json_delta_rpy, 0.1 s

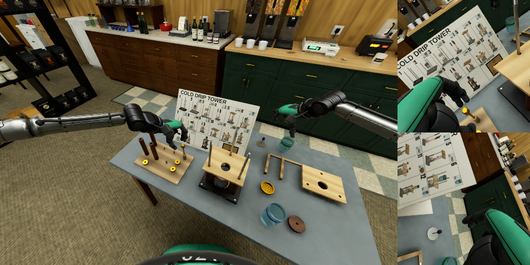R 561 -369 960, 7 -23 -97, 94 34 -1, 95, tips 15 -8 124, 24 102 126, 7 102 126, -10 40 66, -21 40 60. L 481 82 942, -7 -15 -99, -83 56 -3, 36, tips 15 -21 124, 24 -73 125, 6 -72 125, -10 -40 66, -21 -40 59. Base. Head 0 43. Camera 103 0 1390, 70 0 -72, 0 -100 0

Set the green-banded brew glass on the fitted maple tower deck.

{"right": {"position": {"x": 6.5, "y": -19.4, "z": -12.6}, "rotation": {"roll": -0.3, "pitch": 0.0, "yaw": 0.0}}}
